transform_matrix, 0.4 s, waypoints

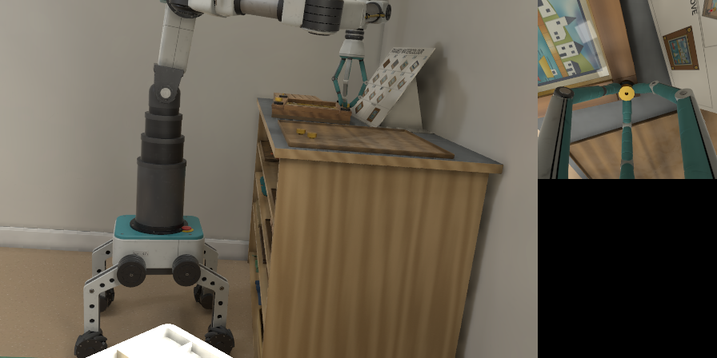R 579 -138 867, 0 0 -100, 48 -88 0, 19, tips 0 -18 199, 13 8 199, -13 7 199. Base. Camera -66 -1784 1016, 23 94 -23, 97 -22 8
matrix: 0.875 0.483 -0.001 0.579 0.483 -0.875 0.001 -0.138 0.000 -0.001 -1.000 0.867; gripper: 0.019; thumb: 0.000 -0.018 0.199; index: 0.013 0.008 0.199; middle: -0.013 0.007 0.199
base: 0.000 0.000 0.000

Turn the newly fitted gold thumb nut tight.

matrix: 0.818 -0.575 -0.001 0.579 -0.575 -0.818 -0.005 -0.138 0.002 0.005 -1.000 0.868; gripper: 0.004; thumb: 0.000 -0.007 0.195; index: -0.002 0.000 0.193; middle: 0.003 -0.001 0.193
